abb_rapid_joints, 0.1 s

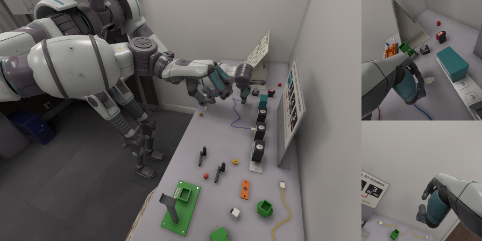R joints 126 74 -112 125 16 -58 88, 740 -358 1184, 58 -9 -81, 80 -11 58, 7, tips 24 39 133, 26 78 135, 9 54 93. L joints 54 -1 -14 71 -23 -111 96, 792 187 793, 1 -14 -99, 4 -99 14, 0, tips 24 -47 134, 28 -65 136, 9 -56 81. Torso joints 510. Base. Camera 814 -751 1483, -34 66 -67, 92 37 -11
T_ROB_R: MoveAbsJ [125.7,73.6,-112.3,125.1,16.1,-58.2,87.9], vmax, fine, tool0;
T_ROB_R: g_MoveTo 6.9;
T_ROB_R: Set_thumb [24.1,38.7,133.1];
T_ROB_R: Set_index [26.2,77.9,135.4];
T_ROB_R: Set_middle [8.9,54.0,93.0];
T_ROB_L: MoveAbsJ [53.6,-0.6,-13.6,71.1,-22.6,-110.9,96.3], vmax, fine, tool0;
T_ROB_L: g_MoveTo 0.0;
T_ROB_L: Set_thumb [24.1,-47.5,133.7];
T_ROB_L: Set_index [28.0,-65.0,135.5];
T_ROB_L: Set_middle [8.7,-55.6,81.4];
Set_torso [510.1];
Set_base [0.0,0.0,0.0];

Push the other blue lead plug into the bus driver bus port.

T_ROB_R: MoveAbsJ [125.9,73.7,-112.3,125.1,16.2,-58.1,87.7], vmax, fine, tool0;
T_ROB_R: Set_thumb [24.2,38.7,133.0];
T_ROB_R: Set_index [25.9,78.0,135.4];
T_ROB_R: Set_middle [8.9,54.5,92.7];
T_ROB_L: MoveAbsJ [54.0,-0.1,-14.1,71.1,-21.7,-110.8,96.9], vmax, fine, tool0;
T_ROB_L: Set_thumb [25.1,-56.4,128.6];
T_ROB_L: Set_index [29.1,-57.1,130.5];
T_ROB_L: Set_middle [8.7,-55.6,79.4];
Set_base [0.1,0.1,0.0];
